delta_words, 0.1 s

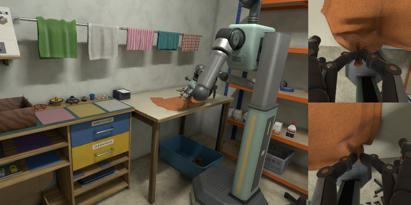R 499 453 1769, -17 97 19, 76 1 65, 1, tips 0 -13 143, 23 78 145, 0 6 144, -23 77 145. L 299 405 1552, -21 95 24, 76 0 65, 0, tips 0 11 143, 23 -78 145, 0 -6 144, -23 -77 146. Base. Camera 1286, 2 29 96, 100 -6 0

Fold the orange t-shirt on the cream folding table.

R left 8 up 4 away 9 tipnear 1 tipright 1 close 1t500511495i500499500m500484493r500501500 L left 15 up 7 away 17 tipnear 1 tipright 1t500488495i500500500m500515493r500500500 B500500500
